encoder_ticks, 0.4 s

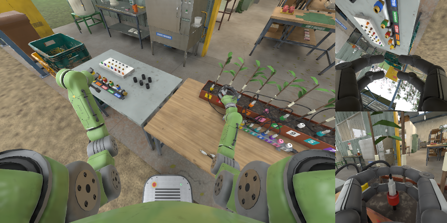R joints 28 5 21 66 101 -25 8, 708 -425 955, 99 -11 6, -11 -99 -9, 0, tips 18 -7 131, 18 5 131, -18 12 130, -18 -10 127. L joints 26 11 41 85 30 -99 -30, 647 467 1081, 73 36 -58, -64 66 -40, 24, tips 19 20 131, 18 -20 131, -18 -20 131, -18 20 130. Torso joints 685. Base. Head 0 55. Camera 107 -1 1520, 57 0 -82, 0 -100 0
2365,2101,2288,2802,3200,1767,2134,0,18,-7,131,18,5,131,-18,12,130,-18,-10,127,2338,2171,2513,3018,2390,924,1710,24,19,20,131,18,-20,131,-18,-20,131,-18,20,130,685,0,0,2048,2049,2673

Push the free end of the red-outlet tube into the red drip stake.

2365,2104,2281,2803,3208,1765,2126,6,18,-18,131,18,18,130,-18,18,130,-18,-18,130,2338,2170,2513,3018,2389,926,1710,24,18,20,130,18,-21,131,-18,-20,131,-18,20,130,685,0,0,2048,2048,2673
